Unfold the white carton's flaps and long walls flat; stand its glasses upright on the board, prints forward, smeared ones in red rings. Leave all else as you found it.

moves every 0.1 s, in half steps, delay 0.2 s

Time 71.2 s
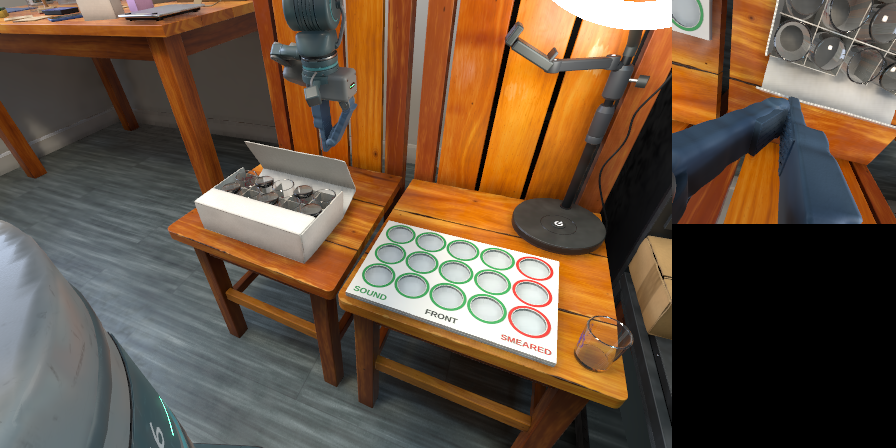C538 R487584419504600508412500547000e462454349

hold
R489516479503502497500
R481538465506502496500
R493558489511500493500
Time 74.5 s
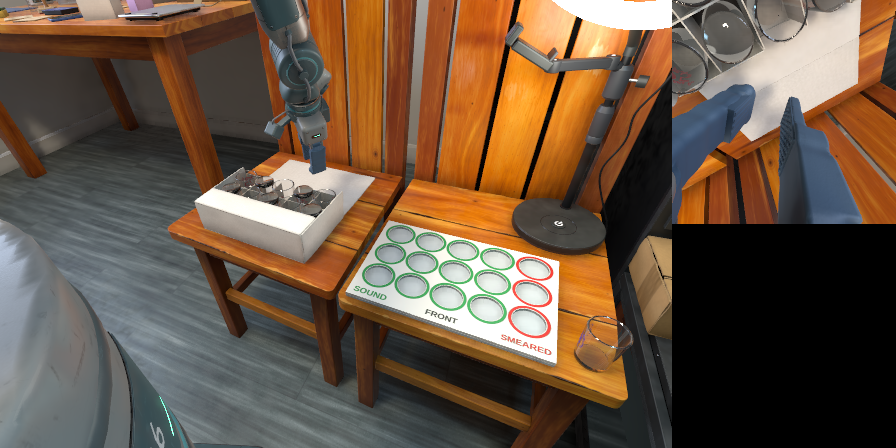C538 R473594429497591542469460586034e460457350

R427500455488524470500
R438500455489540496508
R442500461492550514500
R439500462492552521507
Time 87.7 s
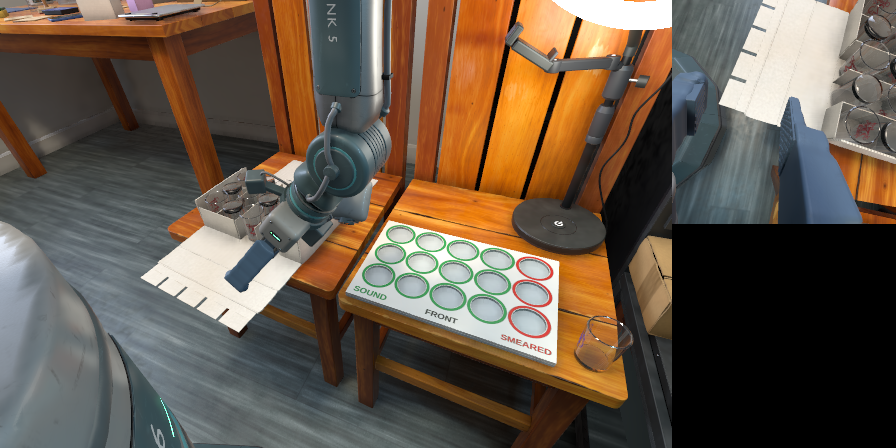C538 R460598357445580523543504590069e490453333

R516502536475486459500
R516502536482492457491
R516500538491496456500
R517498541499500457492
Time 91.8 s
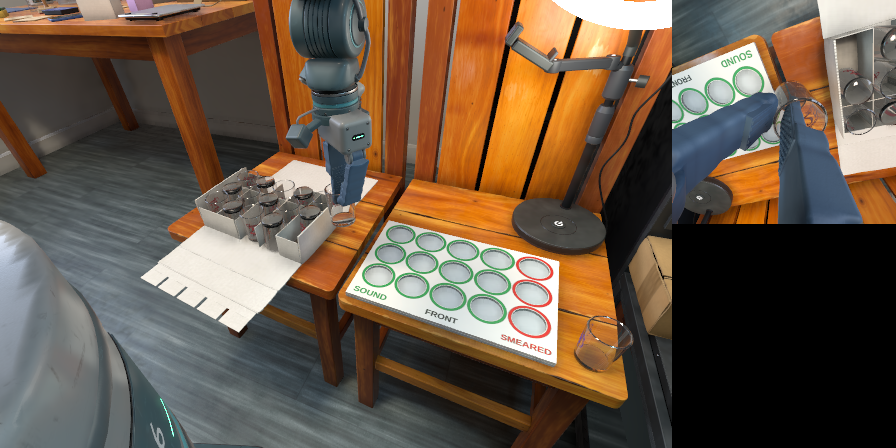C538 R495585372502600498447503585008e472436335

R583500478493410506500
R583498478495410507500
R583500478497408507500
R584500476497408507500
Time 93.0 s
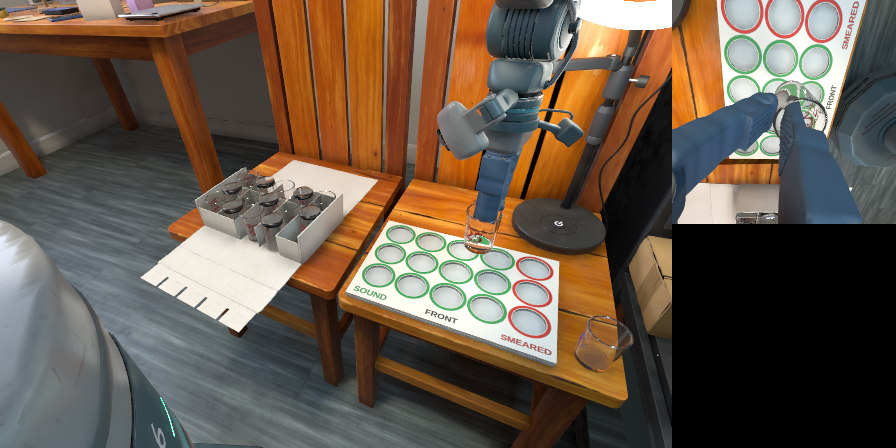C538 R549588359496600491446490416008e502452322

R510560497
R500538500
R498512499
hold
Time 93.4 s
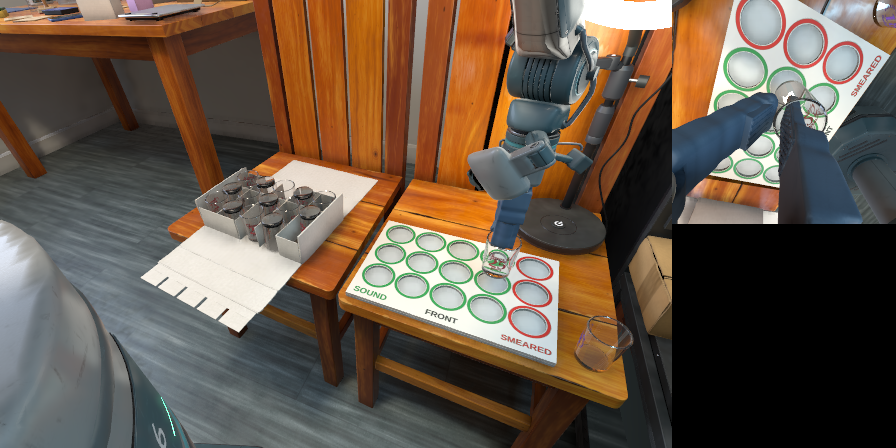C538 R555601357496599490467490406008e507466322

hold
R500518500
R502536501503498499500
R502536501
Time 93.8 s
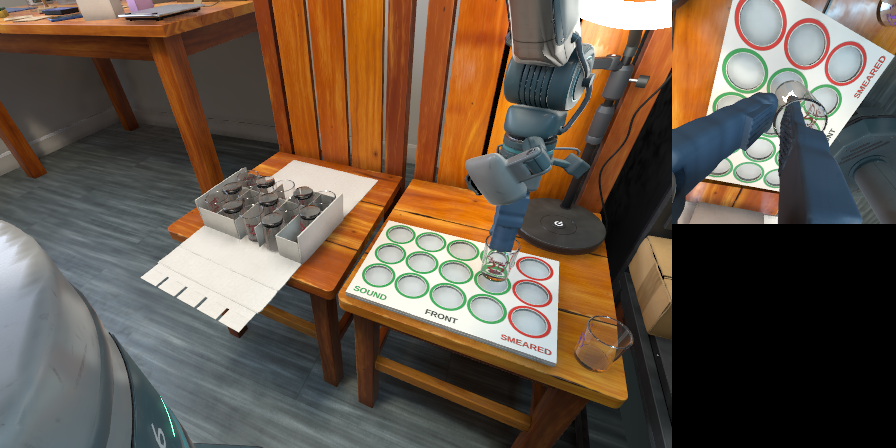C538 R555602357497600491467490406008e507467322

R500520500
hold
R498500499
hold
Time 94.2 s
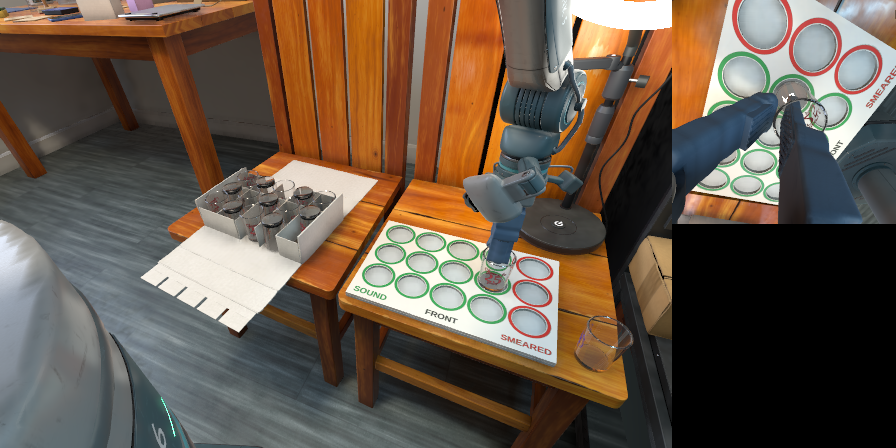C538 R555608358497600491468491406008e508473322

hold
R499500497500500500509
hold
hold
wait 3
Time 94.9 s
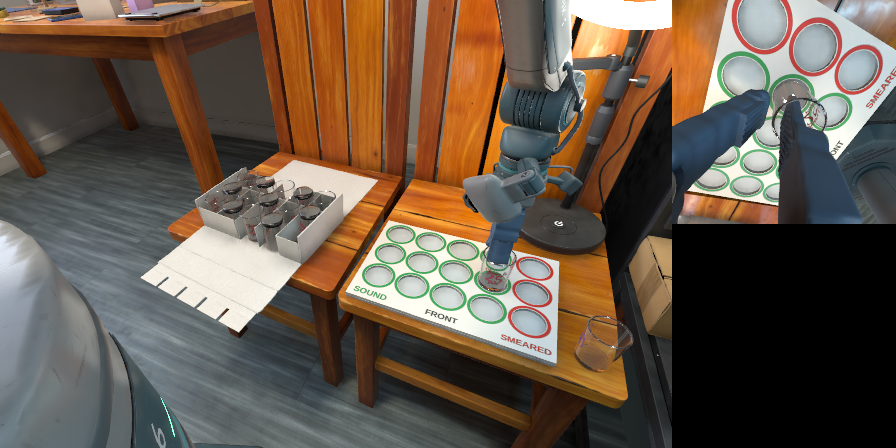C538 R555609358497600491468491406017e508473322

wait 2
R499496497
R498488495
R496456494
R489428502
R460432528499496502500
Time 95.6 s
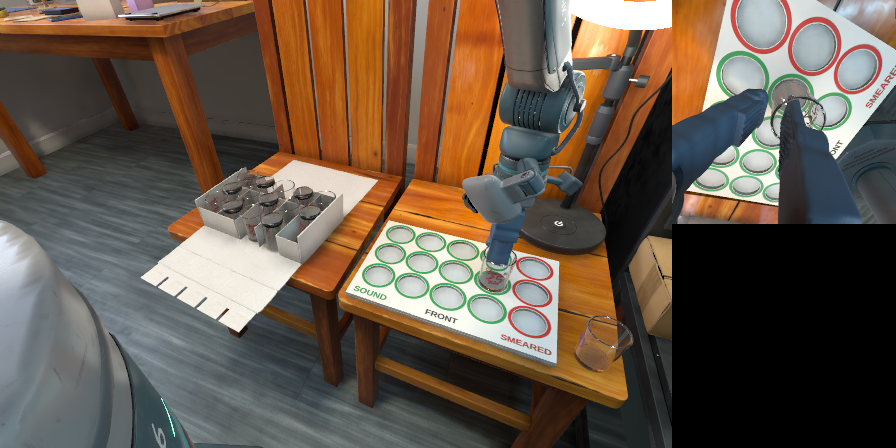C538 R555608357497600491468491406017e508472322

R423460550496494505500
R400482567496492505500
R394492571497490503500
R394498571497490503500
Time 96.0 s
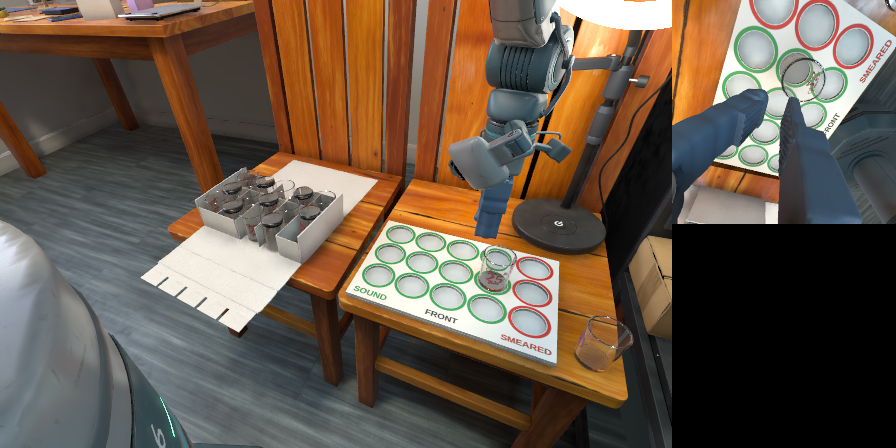C538 R547597363496599490470490405017e502461325

R394500571497490501500
R394500571499490502500
R393498573502490501500
R395500574502490501500
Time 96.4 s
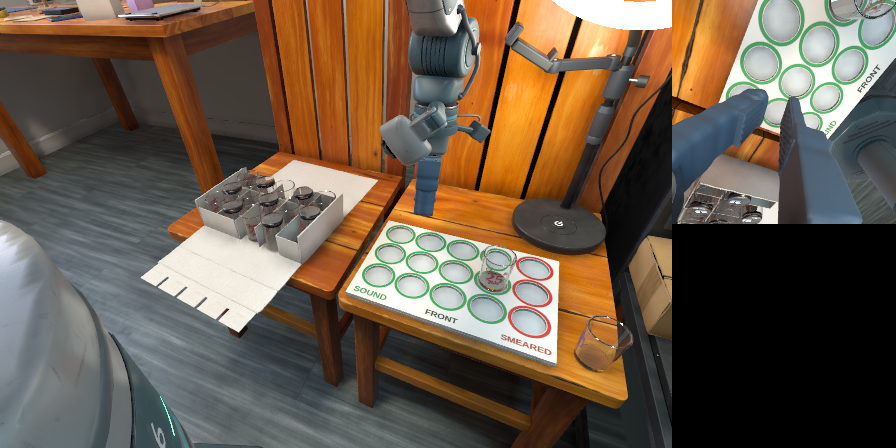C538 R527596376496599487476487404017e489460336

R394502571503490499503
R394508571504490500500
R399508571504490500505
R416508558504492500500
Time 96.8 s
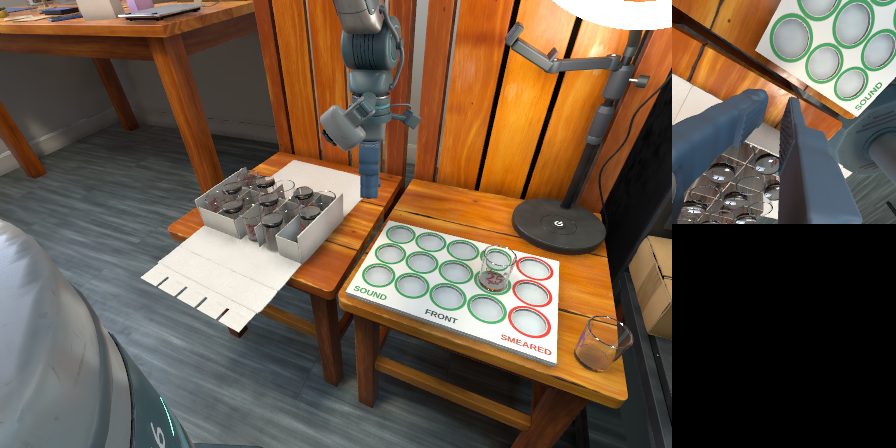C538 R502597394498599487484487402017e475461346

R437506542504494500500
R466504521
R488498508
hold
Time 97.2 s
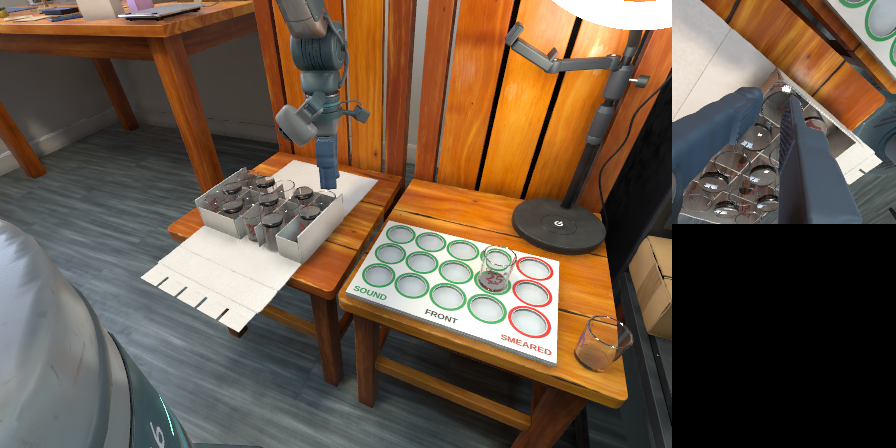C538 R483599406499599489490489401022e463465352

R501496498502500501500
hold
hold
R501518498500502500500
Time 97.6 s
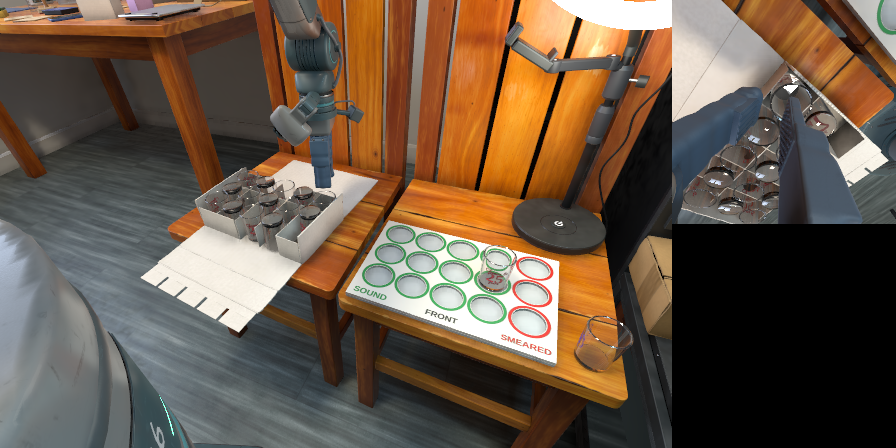C538 R482599408499600490491490401022e462465352

R501538496
R501544496500502500500
R500532500
R499520502
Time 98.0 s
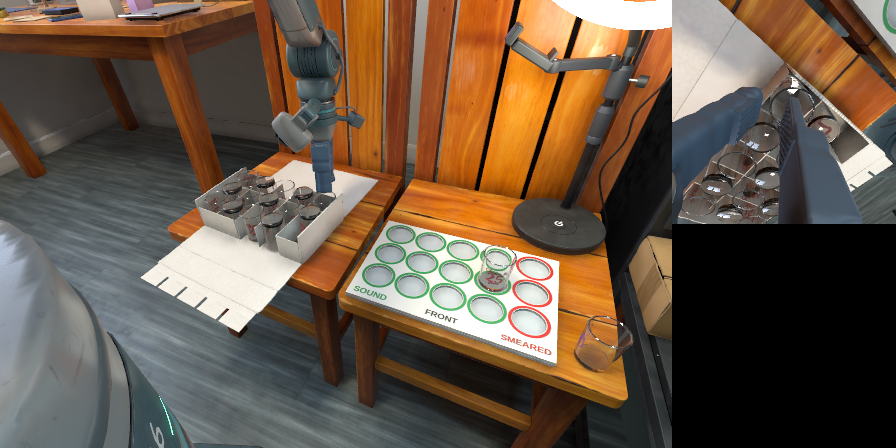C538 R482602408499600490490490401022e463469353

R500506504
R499500502
hold
R500496500503500499485
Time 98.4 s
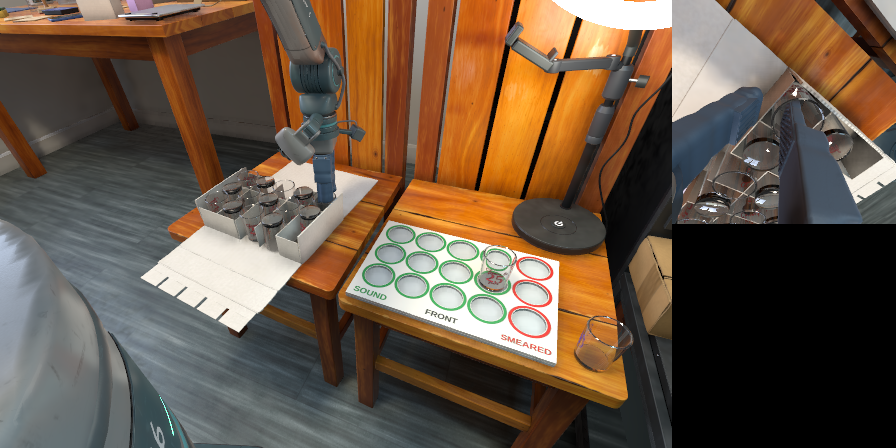C538 R482609408499600490489490401022e463474353

R500496500
R499496497500500500500
hold
hold
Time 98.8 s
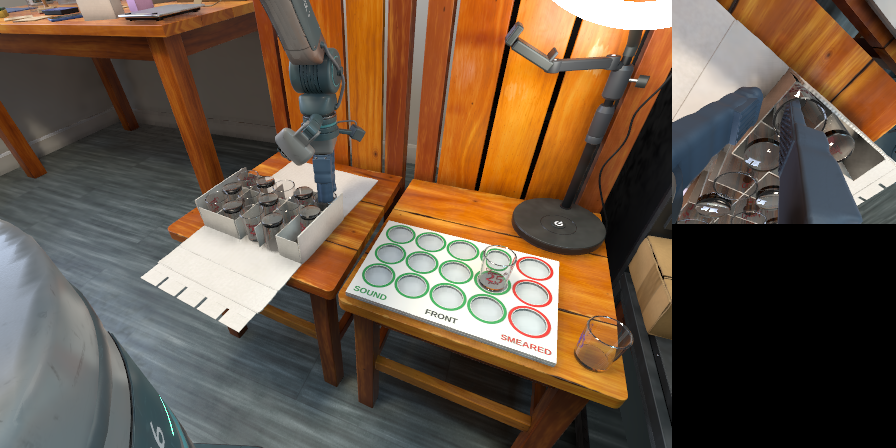C538 R482609408499600491489491401022e463474353

hold
R500496500500500500497
hold
hold
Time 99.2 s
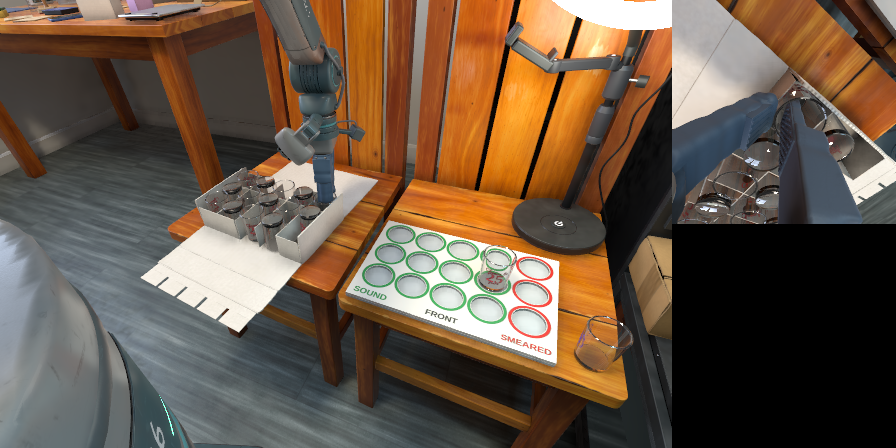C538 R482609408499600491489491401008e463474354

R499498497
hold
R499492497
R499460497
R501422498
R506394496500504500500
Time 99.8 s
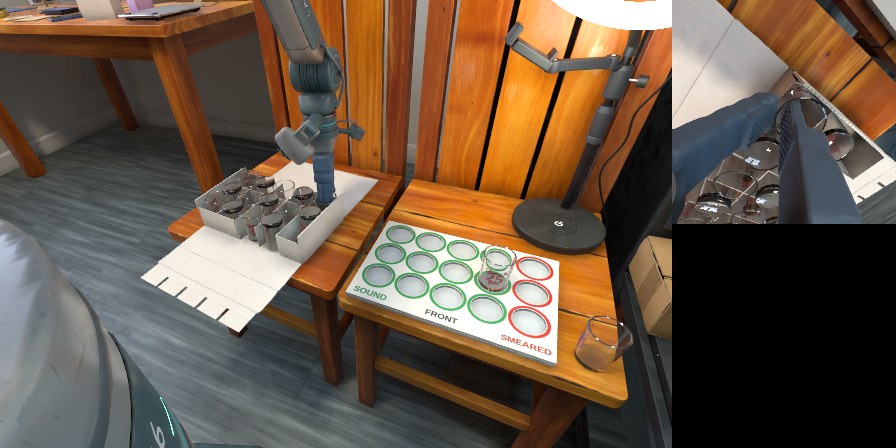C538 R482608408499600490489490401008e463474353

R517392489500514500500
R551420472498540499500
R587454451497566501500
R609484438497582501500
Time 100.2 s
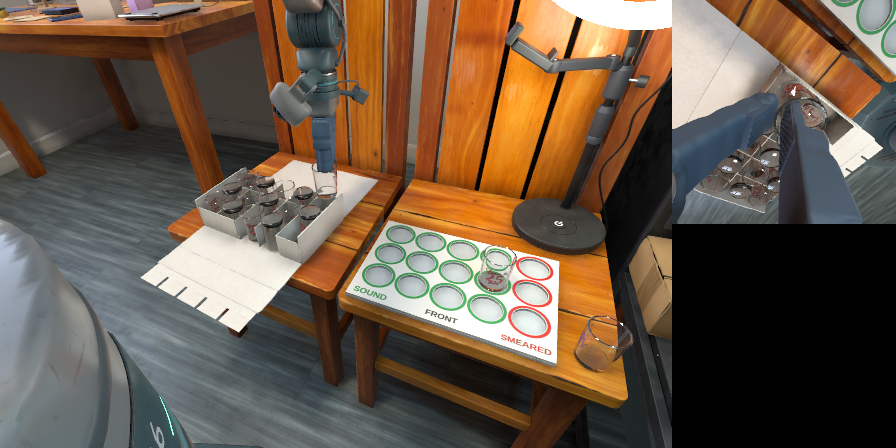C538 R485588407499600491482491402008e463458350

R613496438496588499500
R611502437496588499500
R613502438498588499500
R616502437499588497500
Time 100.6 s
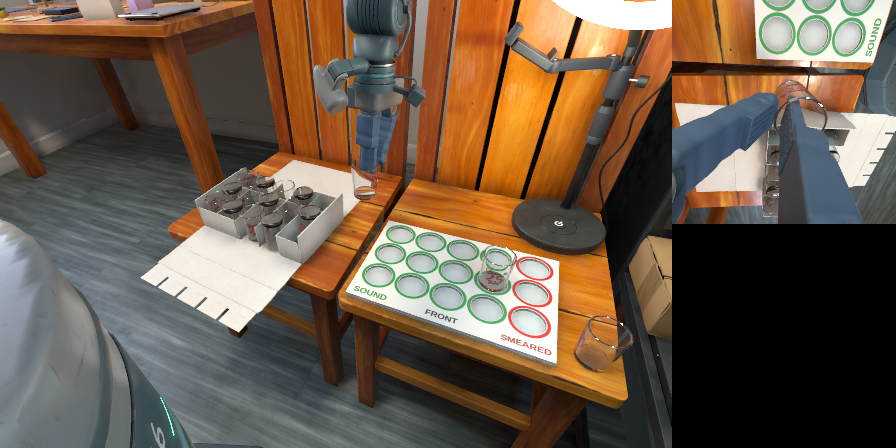C538 R508585395493599491429489430008e477454342

R616502437499588497500
R613502438499586497500
R615500439501586496500
R615502439501586496500
